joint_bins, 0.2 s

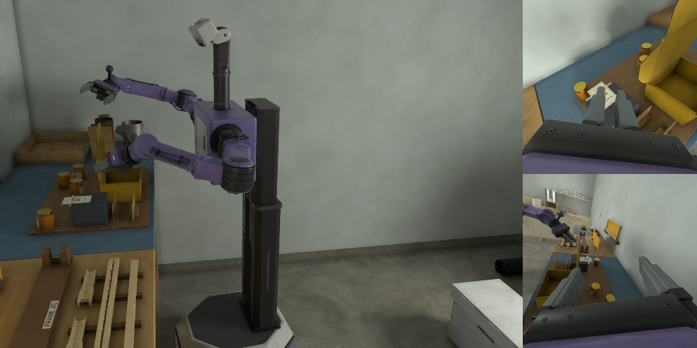R joints 139 89 56 95 10 -74 105, 509 -342 351, 40 91 -7, 84 -34 42, 94. L joints 96 84 90 137 61 40 -3, 497 166 202, 69 -55 -46, -71 -64 -30, 20. Torso joints 713. Base. Camera 463 1765 741, -29 -89 -34, -95 30 2

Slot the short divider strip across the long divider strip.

128 128 128 128 128 128 128 255 139 102 123 116 131 176 95 43 128 128 128 128
